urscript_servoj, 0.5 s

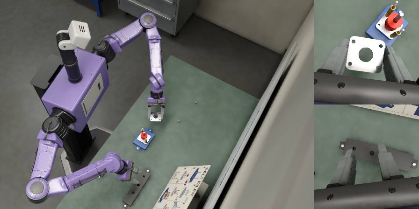R joints 104 79 64 134 41 66 32, 474 -245 136, 51 14 -85, 26 -97 0, 41. L joints 114 63 51 129 82 41 -20, 429 120 125, 21 -53 -82, -93 -37 0, 61. Torso joints 814. Base. Camera 706 -690 1775, -16 47 -87, 92 38 4
servoj([1.8147, 1.3711, 1.1212, 2.3319, 0.7200, 1.1532, 0.5525]) # right
rq_move(145) # right
servoj([1.9927, 1.1049, 0.8843, 2.2562, 1.4336, 0.7187, -0.3467]) # left
rq_move(90) # left
set_torso([0.814])
set_base([0.000, 0.000, 0.0000])

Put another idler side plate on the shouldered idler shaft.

servoj([1.8147, 1.3720, 1.1213, 2.3320, 0.7211, 1.1521, 0.5517]) # right
servoj([1.8971, 0.8250, 1.0706, 2.1182, 1.7645, 0.8054, -0.7959]) # left
rq_move(116) # left
set_base([0.000, 0.000, 0.0001])
